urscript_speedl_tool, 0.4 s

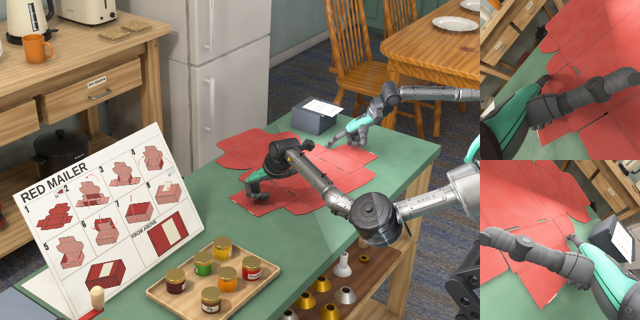R 384 986 1744, 14 99 -6, -91 16 39, 72, tips 122 1 32, 30 142 98, 5 33 82, -9 30 78, -19 32 73. L 89 987 1453, 10 99 -13, 62 -17 -76, 73, tips 122 -1 31, 25 -145 95, 6 -33 83, -9 -30 78, -19 -32 73. Base. Camera 1805, 1 50 86, 100 -1 0

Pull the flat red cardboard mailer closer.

speedl(in_tool([0.008, -0.070, 0.011, 0.03, -0.01, -0.01]), a=5) # right
rq_move(65) # right
set_thumb([0.000, 0.000, 0.000]) # right
set_index([-0.022, 0.005, -0.006]) # right
set_middle([0.000, 0.000, 0.000]) # right
set_ring([0.000, 0.000, 0.000]) # right
set_little([0.000, 0.000, 0.000]) # right
speedl(in_tool([0.030, 0.113, 0.019, -0.04, 0.00, 0.00]), a=5) # left
rq_move(72) # left
set_thumb([0.000, 0.000, 0.000]) # left
set_index([0.010, 0.013, 0.011]) # left
set_middle([0.000, 0.000, 0.000]) # left
set_ring([0.000, 0.000, 0.000]) # left
set_little([0.000, 0.000, 0.000]) # left
set_base([0.000, 0.000, 0.000])
